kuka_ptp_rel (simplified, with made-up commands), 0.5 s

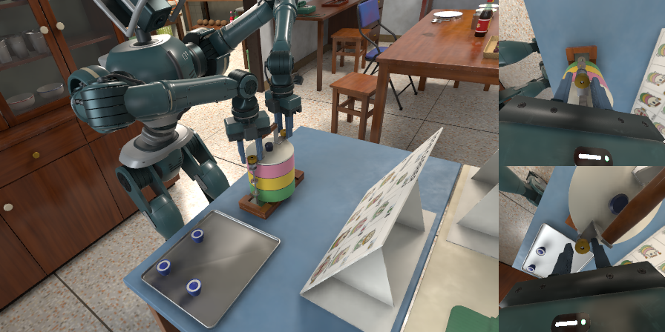R joints 108 21 -104 101 -75 79 -64, 422 -36 191, 0 0 -100, 63 77 0, 35. L joints 126 29 -128 109 -64 65 137, 423 130 189, 0 0 -100, 96 -28 0, 35. Torso joints 348. Base. Camera 899 -582 667, -55 61 -57, 79 61 -11

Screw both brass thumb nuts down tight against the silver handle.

R: PTP_REL {A1 -0.81, A2 0.35, A3 0.73, A4 0.10, A5 -0.76, A6 0.41, A7 -19.52}
R: GRIP(15.8)
L: PTP_REL {A1 1.70, A2 -1.45, A3 -2.26, A4 -0.05, A5 1.82, A6 -1.81, A7 18.87}
L: GRIP(15.7)
